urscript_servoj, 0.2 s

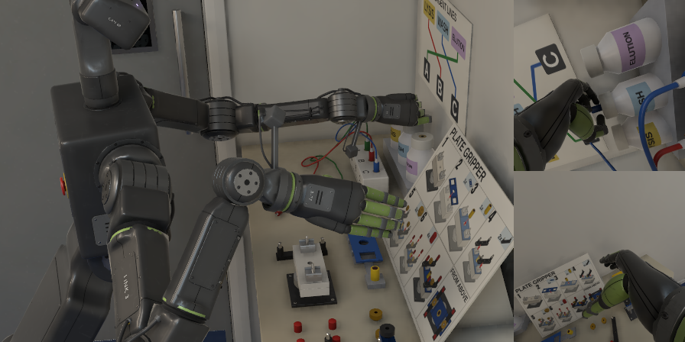R joints -21 61 68 139 -109 79 -89, 371 -392 345, 67 51 -54, 64 -77 5, 96, tips 15 -12 123, 21 106 124, 4 106 125, -13 107 122, -28 104 102. L joints 59 23 -49 63 -3 -38 -17, 775 248 156, 70 63 -35, -69 72 -8, 11, tips 16 -28 106, 18 -65 107, 7 -44 67, -10 -41 59, -22 -40 53. Torso joints 443. Base. Camera -58 -1398 967, 22 86 -46, 96 -28 -6
servoj([-0.3721, 1.0684, 1.1903, 2.4285, -1.8998, 1.3824, -1.5596]) # right
rq_move(0) # right
set_thumb([0.015, -0.012, 0.123]) # right
set_index([0.021, 0.106, 0.124]) # right
set_middle([0.004, 0.106, 0.125]) # right
set_ring([-0.013, 0.107, 0.122]) # right
set_little([-0.028, 0.104, 0.102]) # right
servoj([1.0316, 0.3946, -0.8630, 1.1077, -0.0449, -0.6667, -0.3053]) # left
rq_move(225) # left
set_thumb([0.016, -0.028, 0.106]) # left
set_index([0.018, -0.065, 0.107]) # left
set_middle([0.007, -0.044, 0.067]) # left
set_ring([-0.010, -0.041, 0.059]) # left
set_little([-0.022, -0.040, 0.053]) # left
set_torso([0.443])
set_base([0.000, 0.000, 0.0000])

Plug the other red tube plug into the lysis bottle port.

servoj([-0.3722, 1.0673, 1.1907, 2.4283, -1.8995, 1.3824, -1.5607]) # right
servoj([1.0318, 0.3946, -0.8630, 1.1094, -0.0453, -0.6669, -0.3055]) # left
rq_move(224) # left
set_thumb([0.017, -0.028, 0.106]) # left
set_index([0.017, -0.066, 0.108]) # left
set_middle([0.006, -0.044, 0.073]) # left
set_ring([-0.010, -0.040, 0.064]) # left
set_little([-0.021, -0.040, 0.056]) # left
set_base([0.000, 0.000, -0.0001])
